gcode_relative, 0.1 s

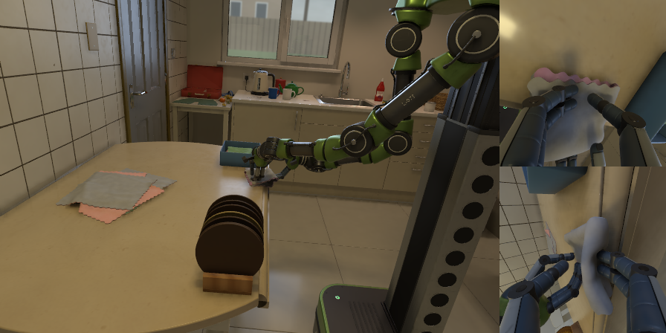R 528 -287 816, 86 13 -49, -48 -7 -87, 41, tips 0 -29 145, 12 28 146, -12 28 146. L 596 -245 805, 19 -36 -91, 43 -81 40, 13, tips 0 15 145, 12 -15 147, -12 -15 146. Base. Camera 566 1030 1342, 4 -93 -36, -100 -6 6

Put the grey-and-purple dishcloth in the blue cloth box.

T1 G91 G1 X0.2 Y-2.1 Z0.3 A0.0 B0.0 C0.0 S41.0
T2 G91 G1 X0.0 Y0.0 Z0.0 A0.0 B0.0 C0.0 S15.5
